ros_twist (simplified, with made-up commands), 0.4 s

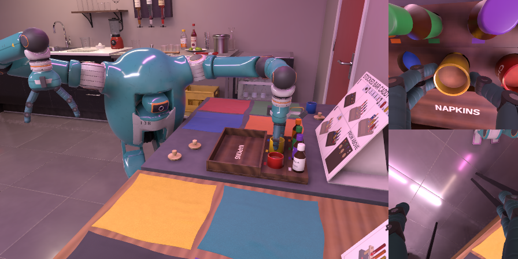R 328 -380 192, 0 0 -100, 0 100 0, 126, tips 0 -75 146, 12 74 147, -12 74 147. L 582 327 67, -12 9 -99, 72 -67 -15, 42, tips 0 30 145, 12 -30 146, -12 -29 146. Base. Camera 1298 -259 485, -86 33 -38, 37 93 -2

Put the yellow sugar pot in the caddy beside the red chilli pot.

right_twist: {linear: {x: 0.000, y: 0.000, z: 0.000}, angular: {x: 0.00, y: 0.00, z: 0.00}}
right_gripper: {position: 0.126}
right_thumb: {thumb_x: 0.000, thumb_y: 0.000, thumb_z: 0.000}
right_index: {index_x: 0.000, index_y: 0.000, index_z: 0.000}
right_middle: {middle_x: 0.000, middle_y: 0.000, middle_z: 0.000}
left_twist: {linear: {x: 0.000, y: 0.000, z: -0.022}, angular: {x: 0.00, y: 0.00, z: 0.00}}
left_gripper: {position: 0.028}
left_thumb: {thumb_x: 0.000, thumb_y: 0.000, thumb_z: 0.000}
left_index: {index_x: 0.000, index_y: 0.000, index_z: 0.000}
left_middle: {middle_x: 0.000, middle_y: 0.000, middle_z: 0.000}
cmd_vel: {linear: {x: 0.000, y: 0.000}, angular: {z: 0.000}}
